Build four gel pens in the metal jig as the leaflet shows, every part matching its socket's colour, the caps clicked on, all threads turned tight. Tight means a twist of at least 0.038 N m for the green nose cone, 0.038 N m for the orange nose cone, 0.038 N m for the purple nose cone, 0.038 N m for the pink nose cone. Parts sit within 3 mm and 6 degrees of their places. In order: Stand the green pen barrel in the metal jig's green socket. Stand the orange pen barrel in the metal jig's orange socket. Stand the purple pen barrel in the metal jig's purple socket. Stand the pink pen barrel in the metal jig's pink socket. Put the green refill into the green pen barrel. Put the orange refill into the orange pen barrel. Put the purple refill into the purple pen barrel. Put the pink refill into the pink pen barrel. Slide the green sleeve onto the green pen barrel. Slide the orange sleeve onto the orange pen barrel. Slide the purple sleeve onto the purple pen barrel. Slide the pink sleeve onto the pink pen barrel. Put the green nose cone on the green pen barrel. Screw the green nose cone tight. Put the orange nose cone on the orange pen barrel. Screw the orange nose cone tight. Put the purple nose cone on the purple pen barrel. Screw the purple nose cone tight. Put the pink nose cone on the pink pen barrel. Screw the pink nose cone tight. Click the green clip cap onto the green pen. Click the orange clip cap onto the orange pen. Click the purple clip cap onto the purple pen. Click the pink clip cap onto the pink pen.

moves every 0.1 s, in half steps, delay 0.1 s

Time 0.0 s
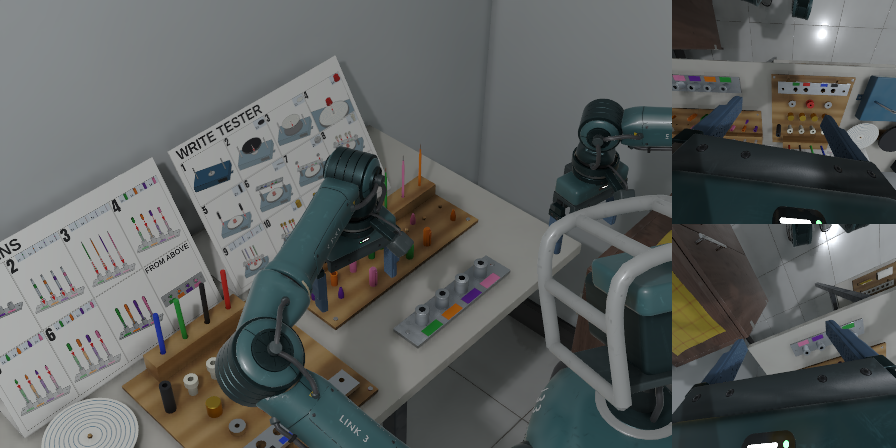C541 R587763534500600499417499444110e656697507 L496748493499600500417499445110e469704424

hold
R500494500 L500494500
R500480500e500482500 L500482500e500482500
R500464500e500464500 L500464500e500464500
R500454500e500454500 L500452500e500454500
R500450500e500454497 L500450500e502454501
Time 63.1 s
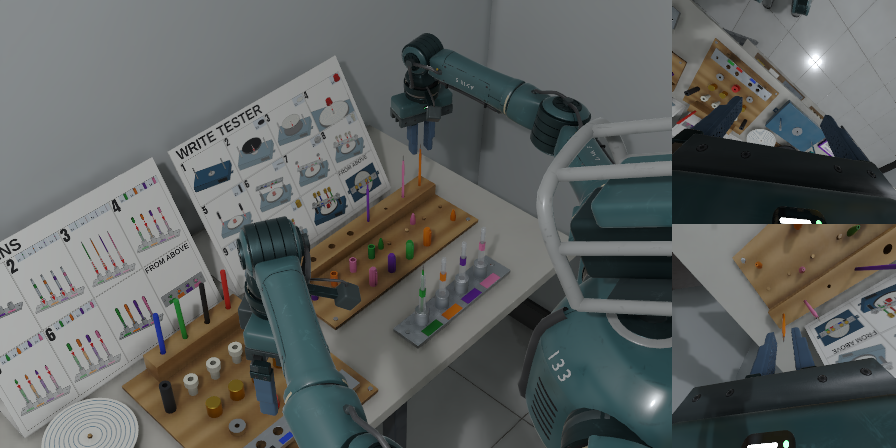C541 R529789626500600500409500459022e582736574 L473733443500600499473499404110e498689373

hold
R500500500500500500478
hold
hold
hold
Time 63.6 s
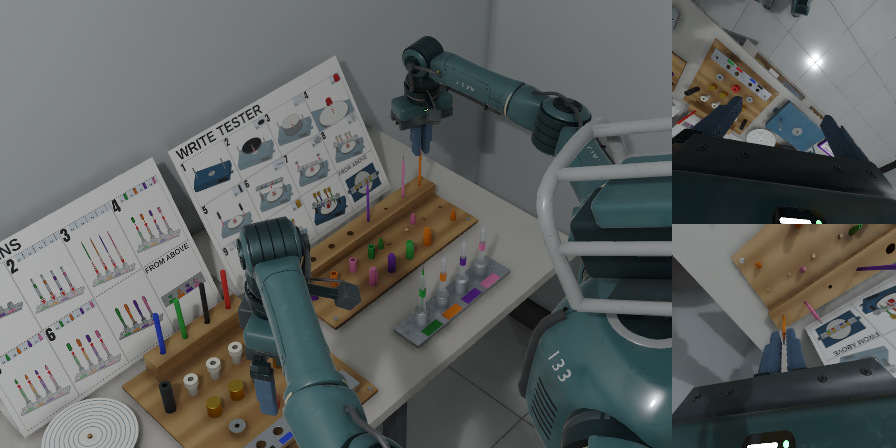C541 R529789626500600500409500459004e582737574 L474733443500600499473499404110e498689373

hold
hold
R500460500
R500424497
R501414474500496500500
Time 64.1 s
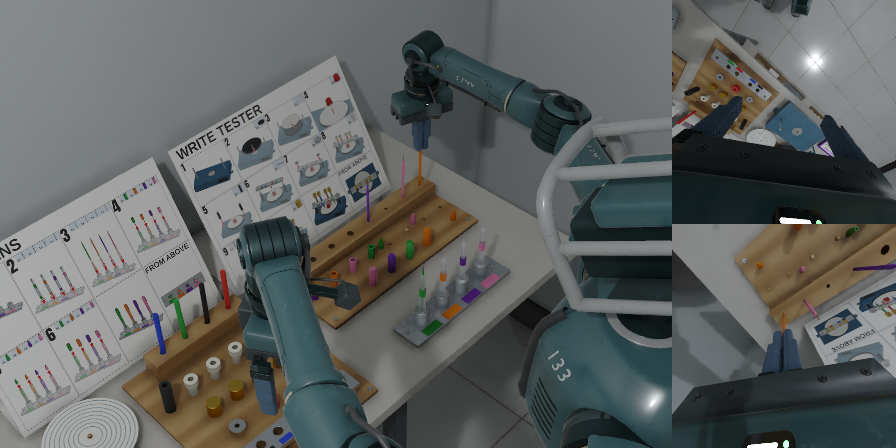C541 R529784626500600500409500459002e582736574 L473733443500600499473499404110e498689373

R505426449500490500500
R508440427500486500500
R507452413498486499500
R506462405498486499500
R508470403497488500500
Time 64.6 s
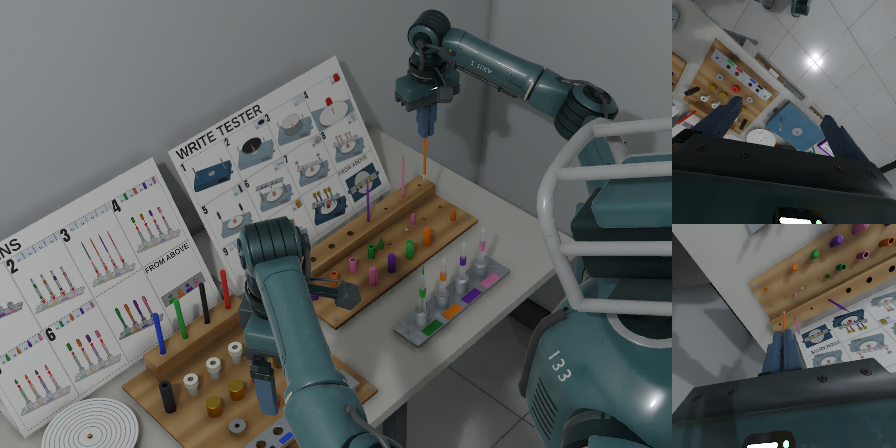C541 R530766609500600501414501450002e592732575 L474733443500600499473499404110e498689373

R507474400497488500500
R507476400498486499500
R507480400498486499500
R507482397497486500500
R507486397497488500500
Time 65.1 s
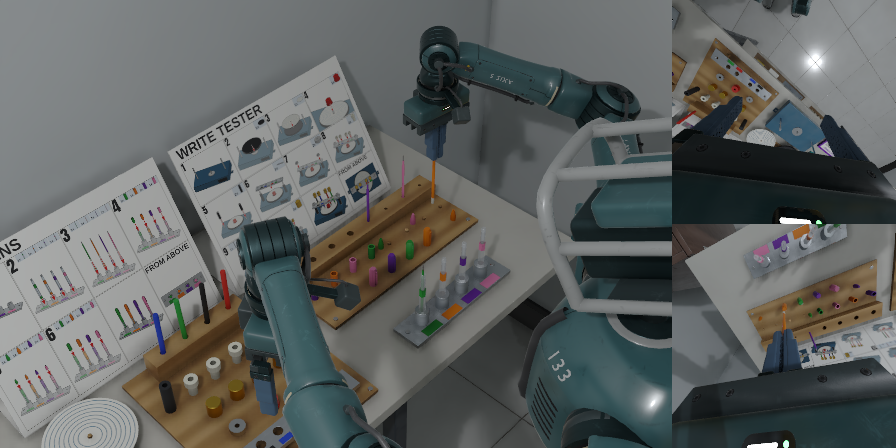C541 R532760582500600501421501439002e601730574 L473733443500600499473499404110e498689373

R507488397497488500500
R506492396498486499500
R506496399498486499500
R505500412
R504504432497498500500
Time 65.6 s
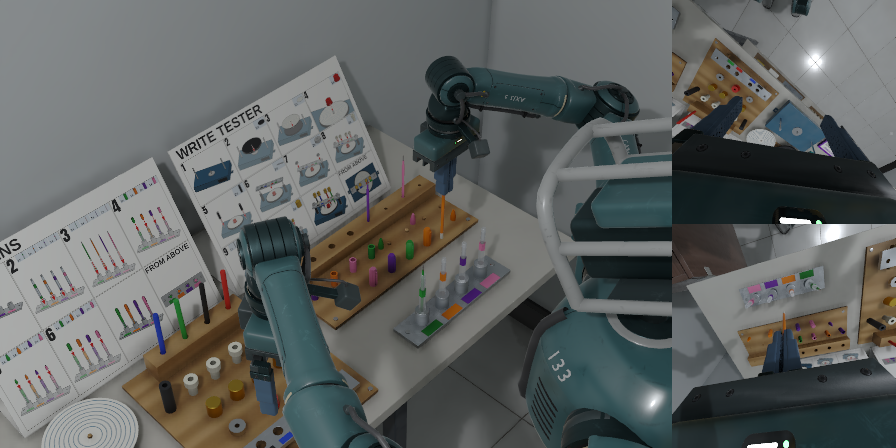C541 R534757555501600500428501430002e600730574 L473733443500600499473499404110e498689373

R500504460
hold
hold
hold
hold
hold
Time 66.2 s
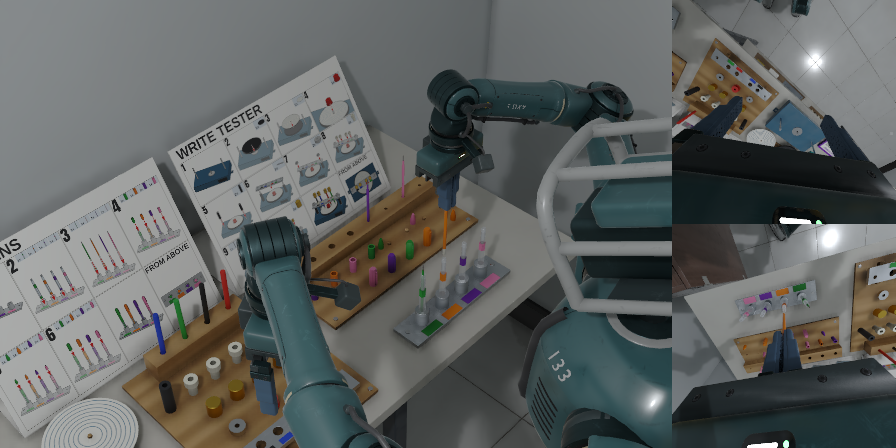C541 R534757548500600499428500430002e598730575 L473733443500600499473499404110e498689373

hold
R501502498
R501504496
R501508496
R500512500
R500516500
R500518500
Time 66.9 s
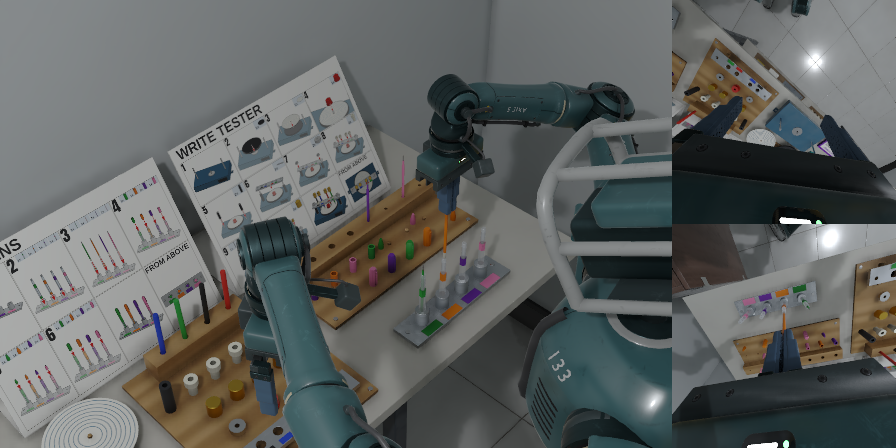C541 R534760548501600499428500430002e599731575 L473733443500600499473499404110e498689373

hold
hold
hold
R500520500
R500544500
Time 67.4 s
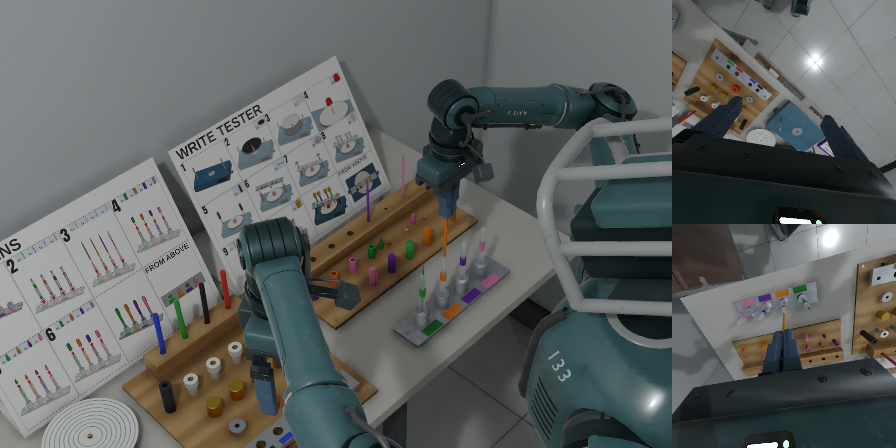C541 R534762548500600499428500430002e599731574 L473733443500600499473499404110e498689373

R500562500
R500570500
R500574500
R500572500
R500558500
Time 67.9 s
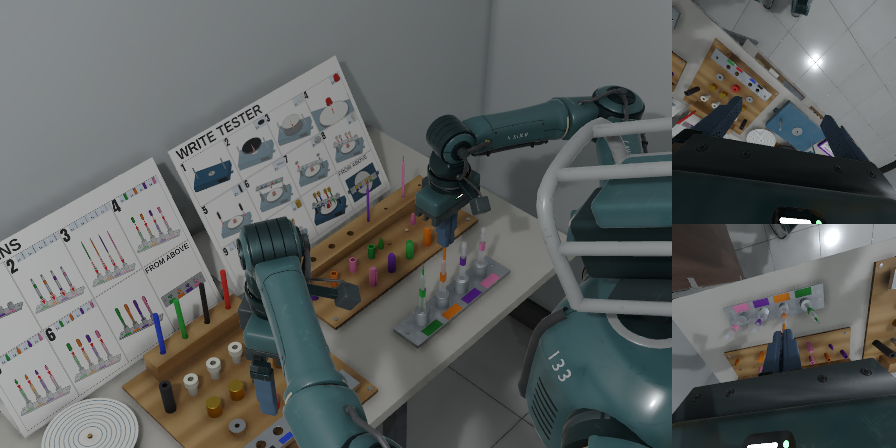C541 R534780548501600499428500430002e603732574 L474733443500600499473499404110e498689373

R500540500
R500522500
hold
hold
hold
R500500500500500500520
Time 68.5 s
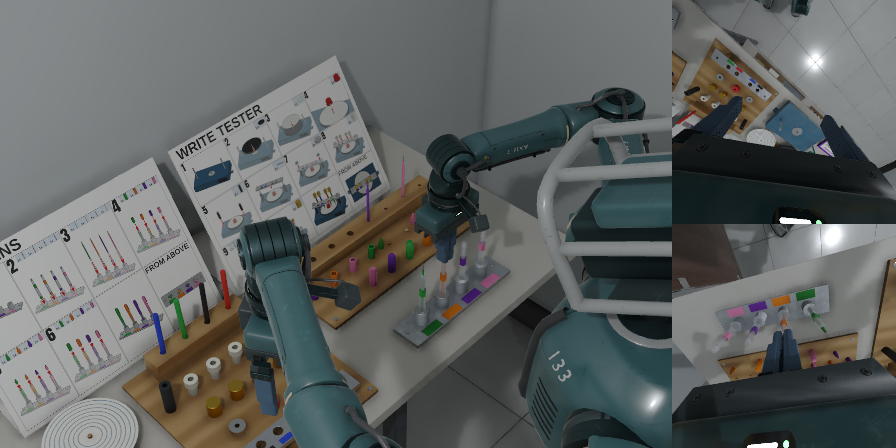C541 R534787548500600499428500430002e604733574 L474733443500600500473499404110e498689373

hold
hold
R500500500
hold
hold
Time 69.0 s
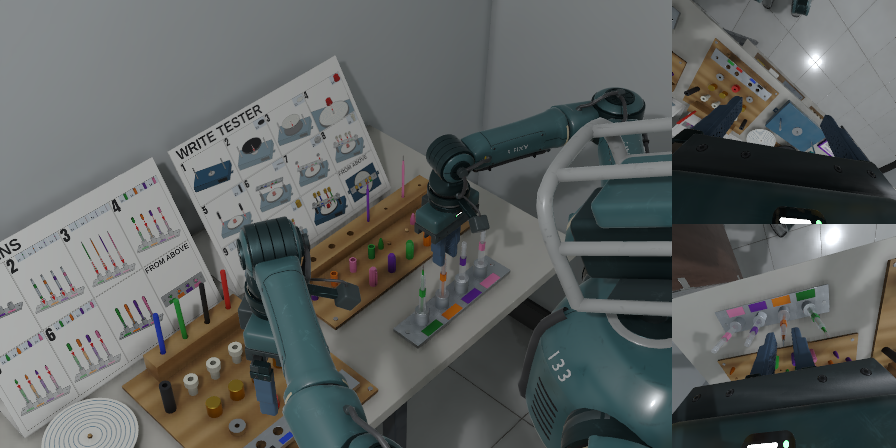C541 R534787548500600499428500430022e604733574 L474733443500600499473499404110e498689373

hold
hold
R500484500
R496470505
R480464533
R462466562
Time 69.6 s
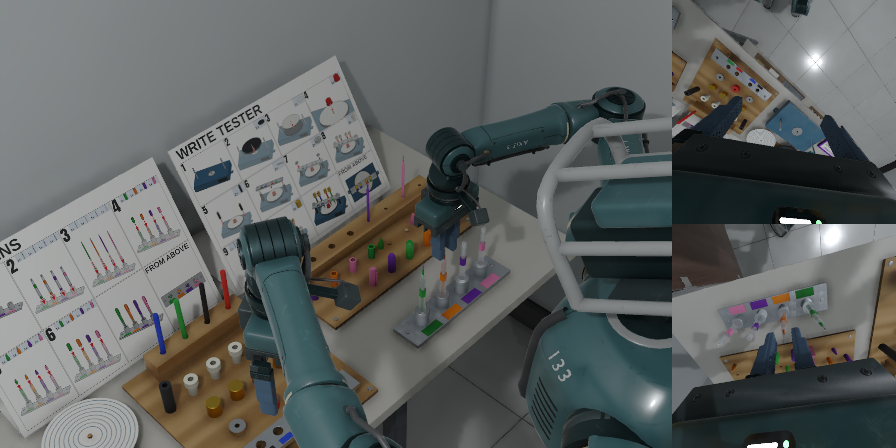C541 R533783549500600499428500430022e604733574 L474733443500600499473499404110e498689373

R452474580e468500506
R448484584e460500503
R446490586
R445494587
R444498589
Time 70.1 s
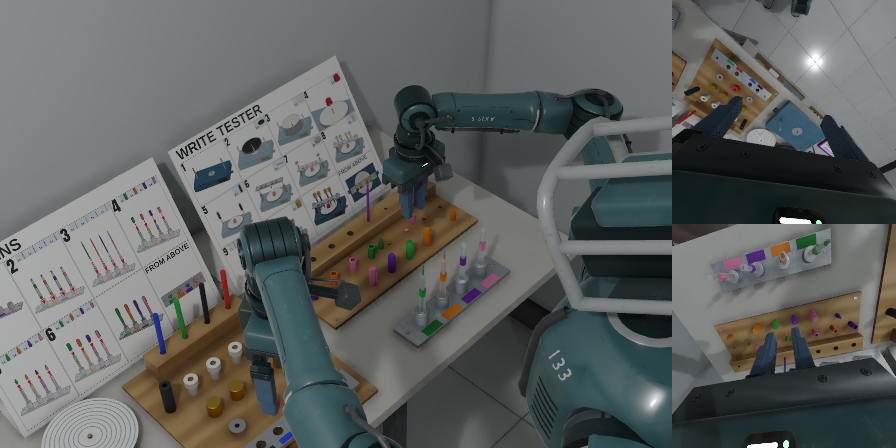C541 R520778571501600499428500430022e595733575 L474733443500600499473499404110e498689372

R442504590
R444510589
R446514586
R454520574
R465522555
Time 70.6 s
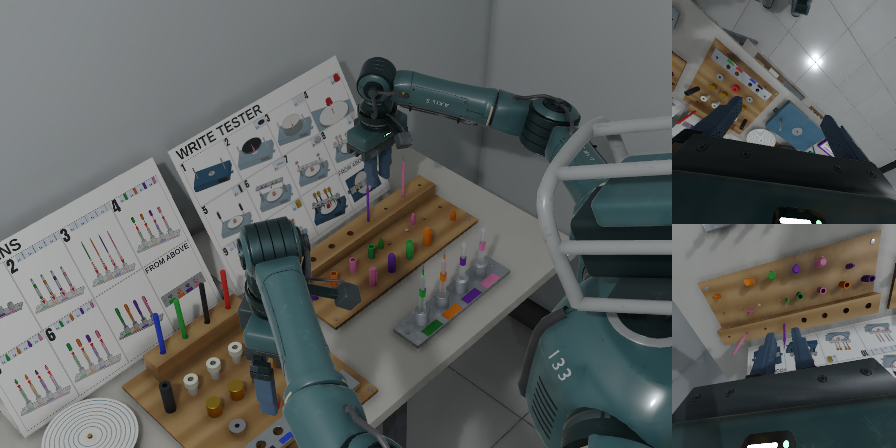C541 R505780595500600499428500430022e578736573 L473733443500600499473499404110e498689372

R481514531
hold
hold
hold
R500502500
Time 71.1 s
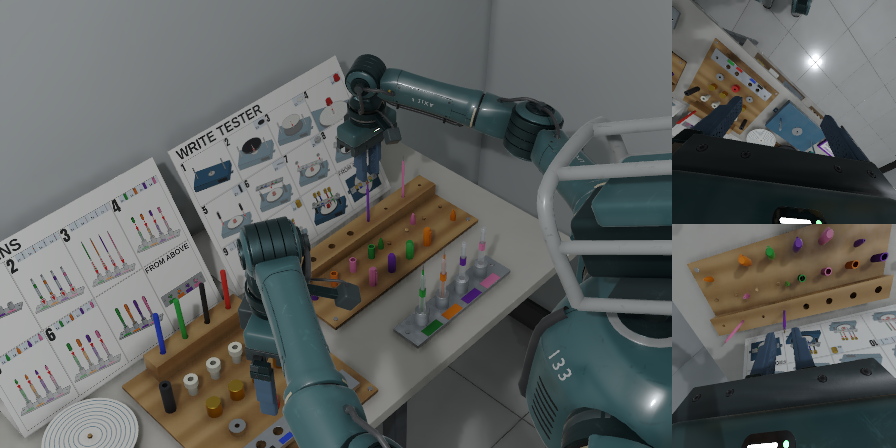C541 R502782600500600500428500430022e570736571 L474733443500600499473499404110e498689372

hold
hold
hold
R500514500
R500530500
R498534499
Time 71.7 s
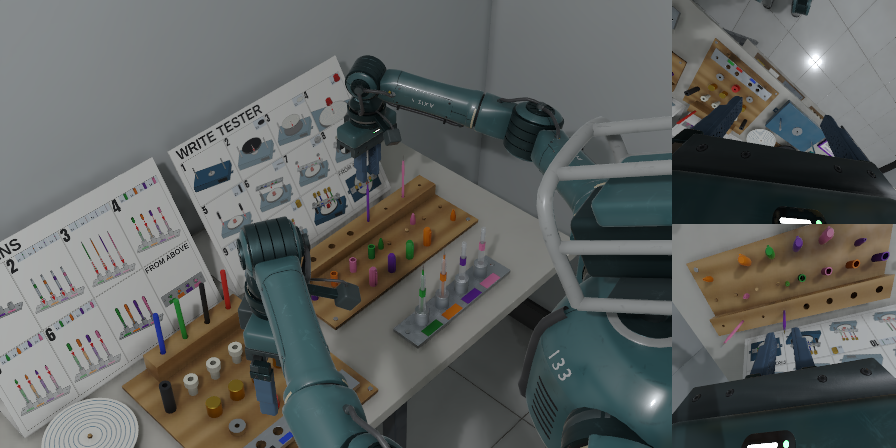C541 R502784600500600500428500430022e571737571 L474733443500600499473499404110e498689372

R498528499
R498516499
hold
hold
R500500500500500500478
hold
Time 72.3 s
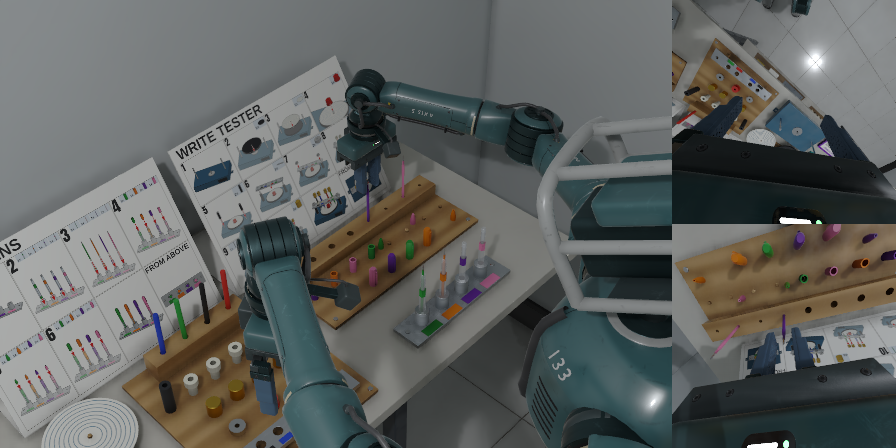C541 R502789600500600500428500430022e571739571 L474733443500600499473499404110e498689372

hold
hold
hold
hold
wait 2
R500462500
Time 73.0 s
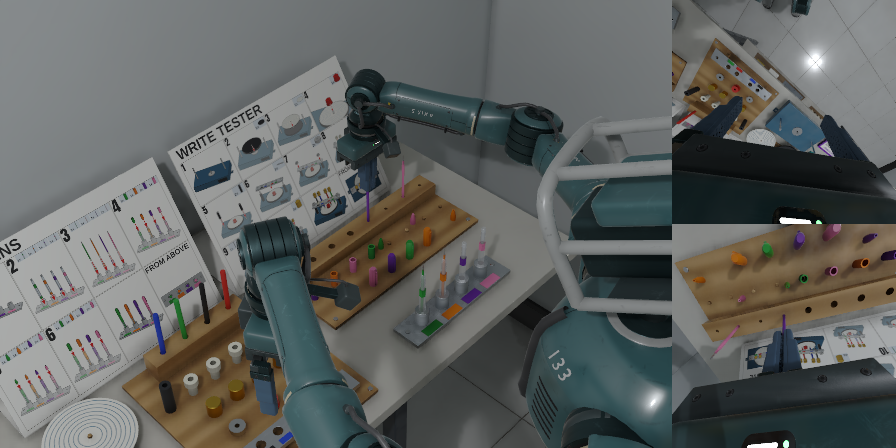C541 R502790600500600500428500430002e571739571 L474733443500600499473499404110e498689372

R503424497
R517408483
R536418465
R553432448
R565444437
